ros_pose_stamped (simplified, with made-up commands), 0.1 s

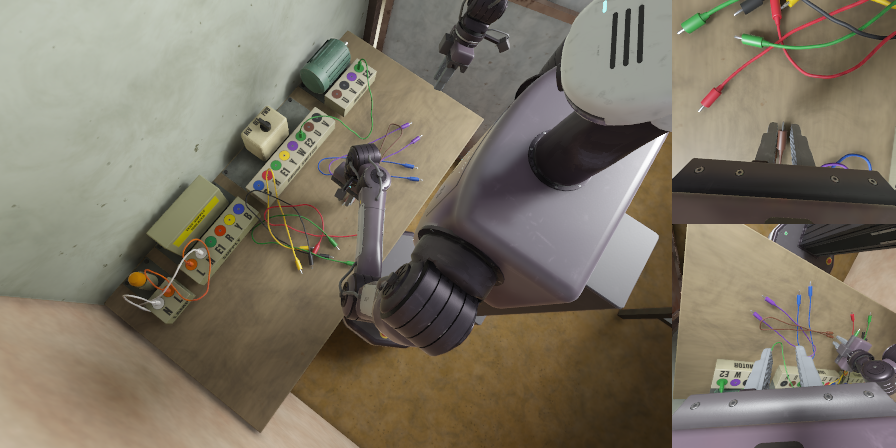R 288 -349 1078, 3 36 -93, -45 84 31, 30. L 323 -6 858, 1 26 -97, 100 -4 0, 16. Base. Camera 173 328 1939, 11 -23 -97, -80 -59 5
right_pose: {position: {x: 0.2877, y: -0.3491, z: 1.0779}, orientation: {x: -0.223, y: 0.958, z: 0.173, w: 0.055}}
right_gripper: {position: 0.0299}
left_pose: {position: {x: 0.3228, y: -0.0056, z: 0.8583}, orientation: {x: -0.715, y: -0.686, z: -0.094, w: 0.092}}
left_gripper: {position: 0.0164}
base: {forward: 0.0000, left: 0.0000, turn_left: 0.000}

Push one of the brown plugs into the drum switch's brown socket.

right_pose: {position: {x: 0.2878, y: -0.3494, z: 1.0777}, orientation: {x: -0.223, y: 0.958, z: 0.173, w: 0.055}}
left_pose: {position: {x: 0.3220, y: 0.0025, z: 0.8401}, orientation: {x: -0.715, y: -0.687, z: -0.095, w: 0.090}}
base: {forward: 0.0000, left: -0.0002, turn_left: 0.000}
